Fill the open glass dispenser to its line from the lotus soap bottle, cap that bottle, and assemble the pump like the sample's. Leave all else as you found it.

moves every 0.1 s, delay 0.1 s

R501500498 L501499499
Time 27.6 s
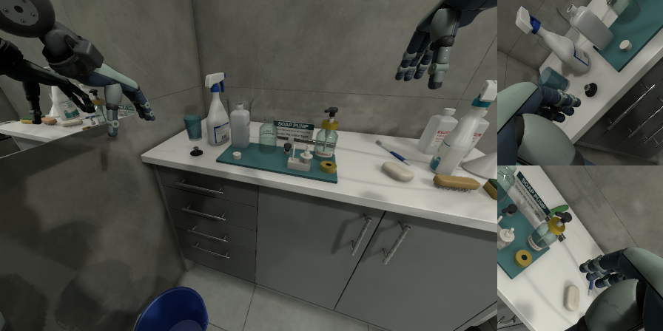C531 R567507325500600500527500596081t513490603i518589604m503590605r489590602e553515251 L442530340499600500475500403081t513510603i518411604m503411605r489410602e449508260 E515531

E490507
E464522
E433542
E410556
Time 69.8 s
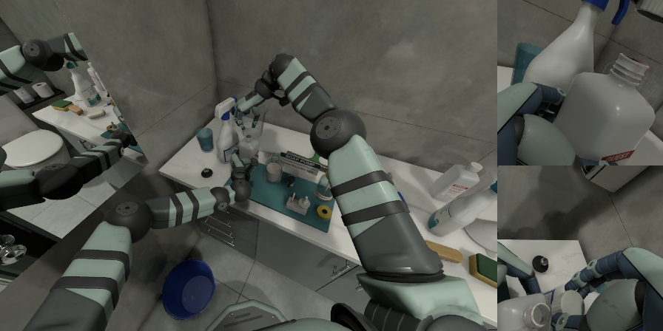C548 R502593378500600500400500491023t513520604i520554606m506556605r491536547e542551312 L501626378557527578580503440058t515495604i518424605m504425605r490425602e437593290 E488548

Lt498470495
hold
hold
R501506496
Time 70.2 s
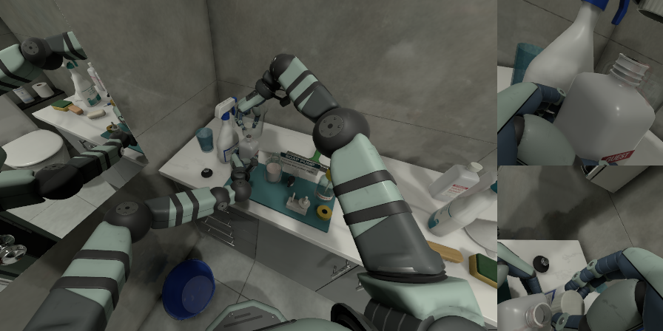C548 R502593378500600500400500491023t513520604i520554606m506556605r491536547e542551312 L501626378557527578580503440058t515495604i518424605m504425605r490425602e437593290 E488548

R502513496
R502516497
R501515497
R500512497
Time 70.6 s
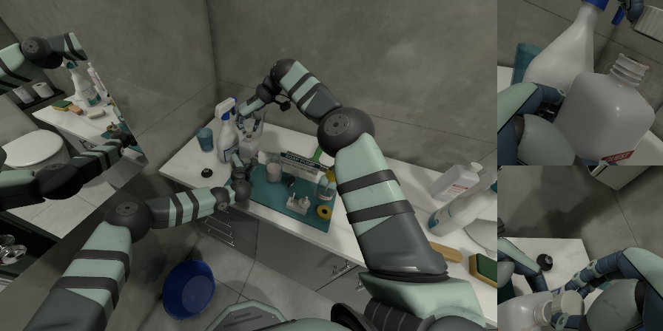C548 R502598378500600500400500491023t513520604i520554606m506556605r491536547e545551312 L501626378557527578580503440058t515495604i518424605m504424605r490425602e437593290 E488548

R500508498
R500507498
R500506498
R500505498
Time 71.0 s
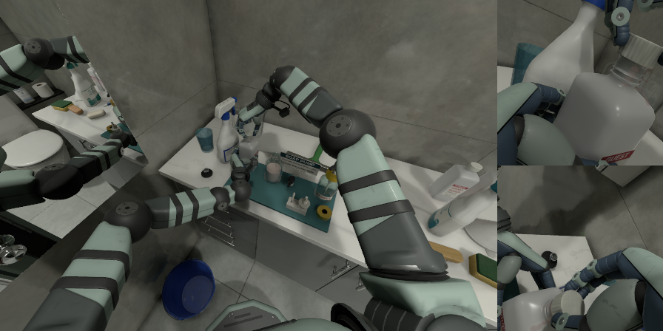C548 R502602377500600500400500491023t513520604i520554606m506556605r491536547e546552313 L501626378557527578580503440058t515495604i518424605m504425605r490425602e437593290 E488548

R500504498
hold
hold
R500500497
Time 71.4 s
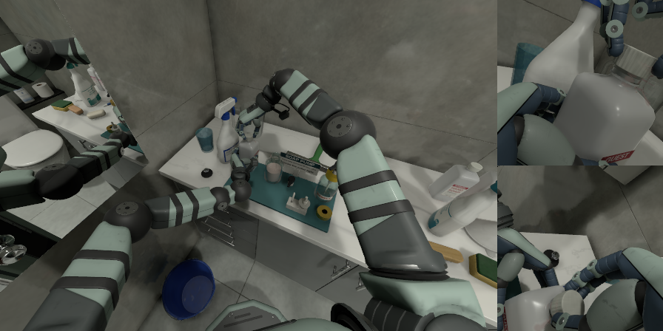C548 R502604378500600500400500491022t513520604i520554606m506556605r491536547e546553313 L501626378557527578580503440058t515495604i518424605m504425605r490425602e437593290 E488548

hold
hold
Lt497470495
hold
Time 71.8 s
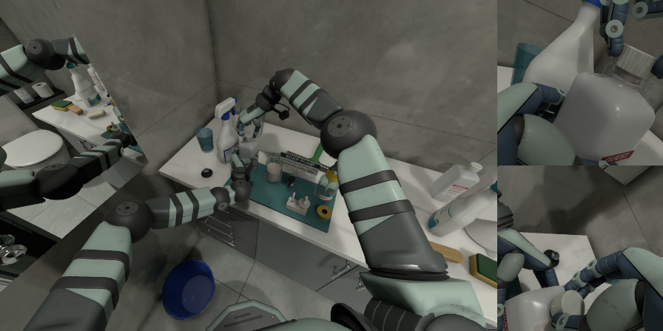C548 R502604377500600500400500491022t513520604i520554606m506556605r491536547e547552313 L501626378557527578580503440058t515495604i518424605m504425605r490425602e437593290 E488548

hold
R500501498500518500500t500519494i499493497
R500501498500536499500t500521494i499492497m499489496
R502500497500545498500
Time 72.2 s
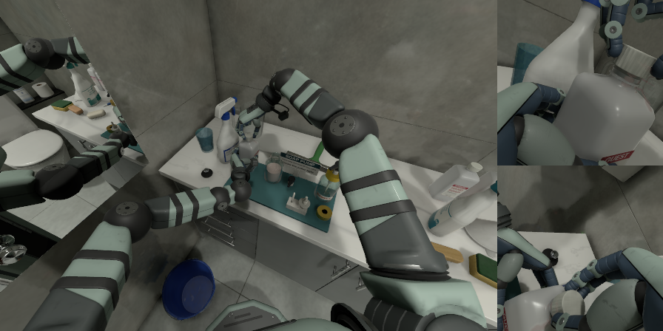C548 R502604378499600500400499500022t513520604i520554606m506556604r491536547e550551312 L501626378557527578580503440058t515495604i518424605m503425605r490425602e437593290 E488548

R502500498500548499500t503521494
R501500498501551499500
R501500498501552499500
R501500498501552499500
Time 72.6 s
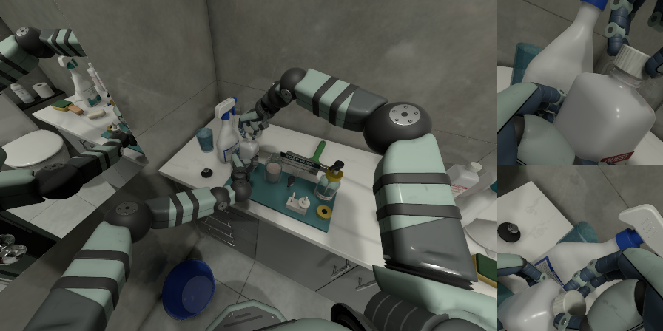C548 R502604377500600500423500563022t511521604i520554605m505558605r491536547e565547310 L501626378557527578580503440058t514495604i518425605m504425605r490425602e437593290 E488548

R500501499500552500500
R500501499500552500500t503519494m499486495
R500501498500552499500
R500502497500551499500e431496493
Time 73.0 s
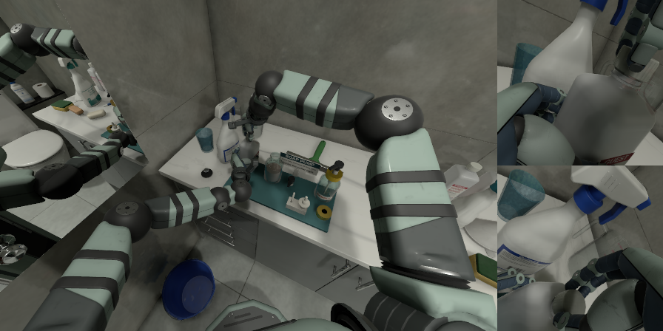C548 R502604378499600500485500599022t512522604i520555605m505558605r491536547e556544310 L501626378557527578580503440058t513496604i518425605m504425605r490425602e437593291 E488548

R500503497499548499500e422501486
R500501497500538499500 Lt500469496i499515500m500510499
R500500497500521499500
R501501498
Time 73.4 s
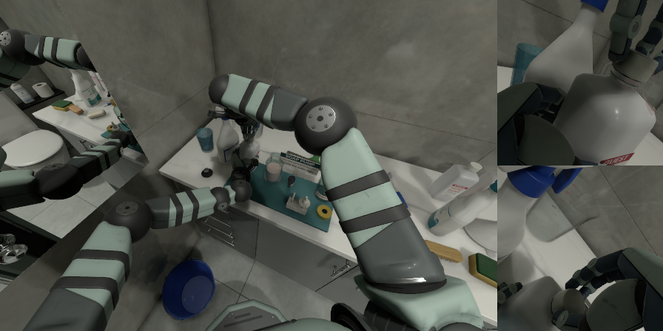C548 R502604378500600500548500588022t514522604i520555605m504557605r491536547e529544306 L501625378557527578580503440059t513496604i518425605m504425605r490425602e437593291 E488548

hold
hold
Rt499517494m501488495
R500501498499499501500t499508498i499495499m501494498e499497499
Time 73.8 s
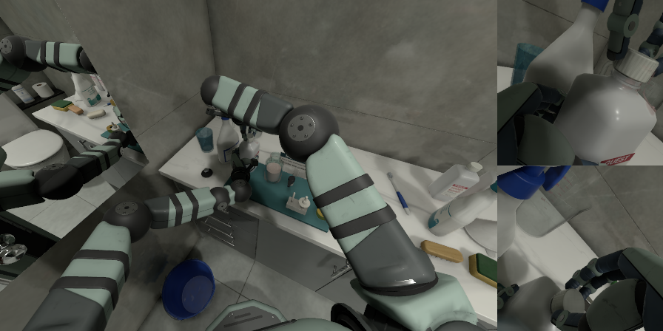C548 R502604378500600500553499585022t515522604i520555605m504557605r491536547e525545305 L501625378557527578580503440059t514497604i518425605m504425605r490425602e437593291 E488548

R500501499499498501500t500499500i500501500m499500500e500496499 Lt501469495m499509499
R501501500500497500500m499500500e501497499
R501502500500496500500m499501500e502497500
R500501500499494500500t499499500i499500500e504495499
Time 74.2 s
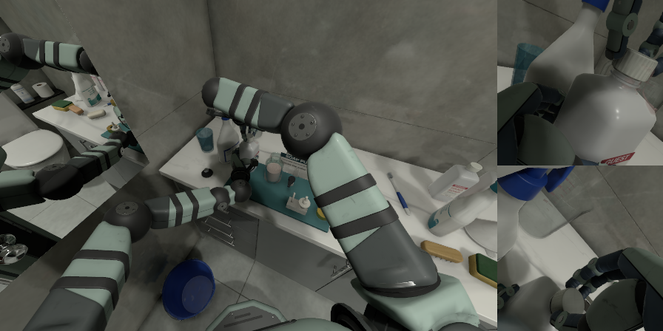C548 R502604378500600500551500586025t515521604i521558606m504559605r491536547e526543305 L501626378557527578580503440059t514496604i518425605m504425605r490426602e437593290 E488548

R500501500499489500500t499498500i500501500m500501500
R501501500499474500500t499494500i500505500m500505500r500500501
R502500499499459500500t498493500i500507499m501507500r500499504
R502499498500453501500t498496500m501504500 L500503499499500500500
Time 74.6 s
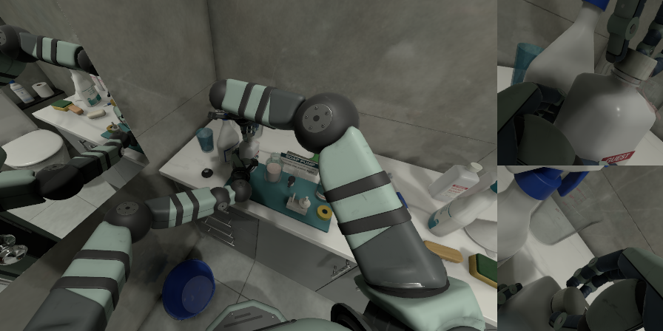C548 R502605379501600500533500594029t515519604i520560606m504560605r491536547e534539305 L501626378557527578580503440058t515496604i518425605m503425605r490426602e438593290 E488548

R501499498500452501500i499502500m501501500r500499504
R499500499499451501500m501499500r501499504
R499500499499451500500r501499504
R500500499500451500500i500499500
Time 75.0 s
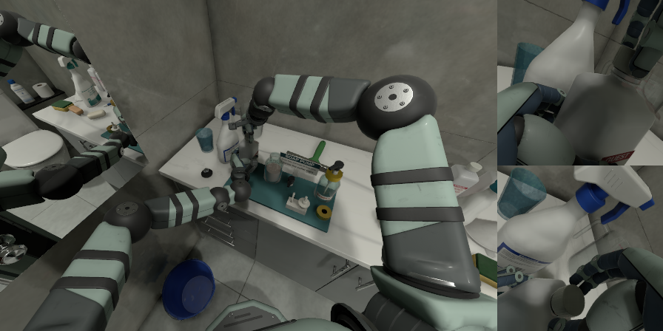C548 R502605378500600500466501594037t513515604i520565605m505565605r491535552e555535306 L500626378557527578580503440058t515496604i518424606m503425605r490425602e437593290 E488548

R500499499500451501500r500499502
R499500499499451501500r500500501
R499500499499452501500
R498500499500454501500t499500500
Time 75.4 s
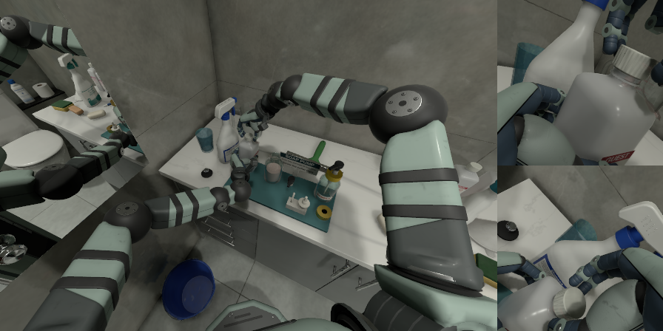C548 R502605378500600500413500550037t513515604i520564605m505564605r492534555e560540308 L500626378557527578580503440058t515495604i518424606m503425605r490425602e436593290 E488548

R499500498500456501500
R499500497500470500500
R500500497500487500500 Lt498470495i499516499m500510499
R500498497
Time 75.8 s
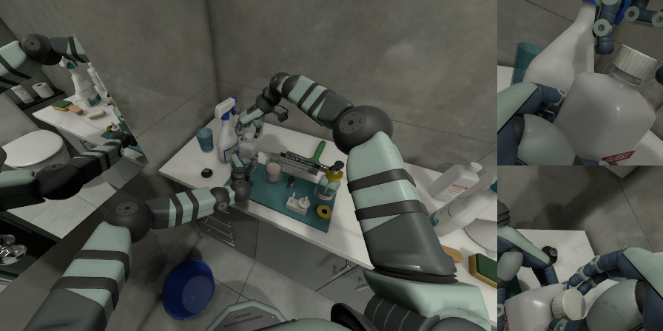C548 R502605378500600500400500493037t513515604i520564605m505564605r492534555e551550312 L501626378557527578580503440058t515496604i518424606m503425605r490425602e437593290 E488548

hold
hold
hold
R499500499
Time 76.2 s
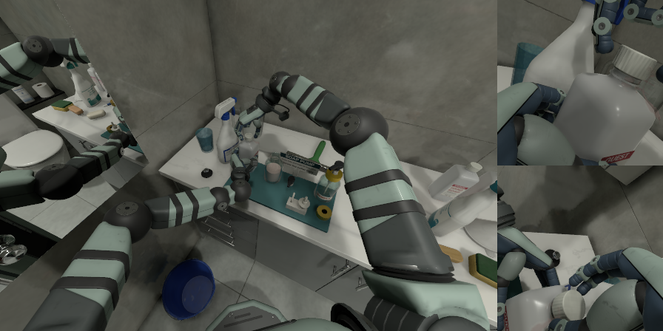C548 R502605377500600500400500491037t512515604i520564605m505564605r492534555e550551313 L500626378557527578580503440058t515496604i518424605m503425605r490425602e437593290 E488548

R498500500
hold
hold
hold
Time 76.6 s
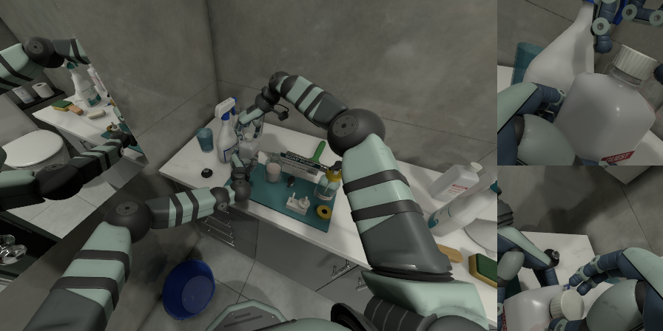C548 R502605378500600500400500491037t512515604i520564605m505564605r492534555e550552313 L501626378557527578580503440058t515496604i518424605m503425605r490425602e437593290 E488548

hold
R500500498500501500500i500499500m500499500
R500500498500502500500t500504500i500495500m500496500
R500499499500503500500t500508500i500492500m500492500
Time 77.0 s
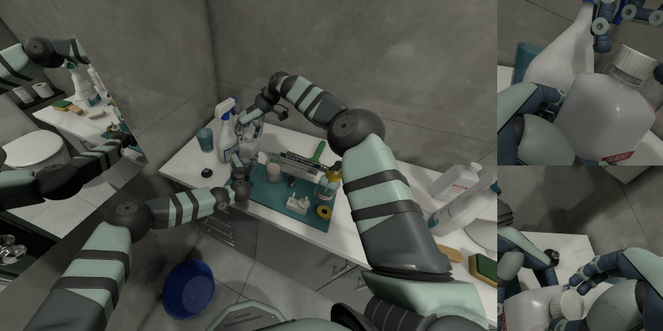C548 R502605378500600500400500492036t512515604i520563605m505564605r492534555e550551313 L501626378557527578580503440058t515496604i518424605m503425605r490425602e437593290 E488548

R500499499500504499500t500511500i500490500m500490500
R500500498500508499500t500499500i500494500m500495500
R500500498500513500500t500501500i500499500m500499500
R500500499500527500500t501512497i499496498m500496498r500500499
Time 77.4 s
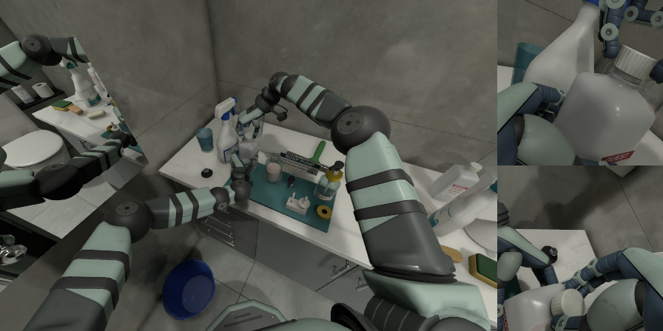C548 R502605378500600500400500501026t512517605i520555606m505557606r492534555e553548312 L501626378557527578580503440058t515496604i518424605m503425605r490425602e437593290 E488548

R500500500500540499500t503523493i499492497m499491496r500500497
R501500499501546499500t504529490i498488496m499487495
R500500499501548499500e510485491
R500499500501548500500i498487496m500486494r500500498
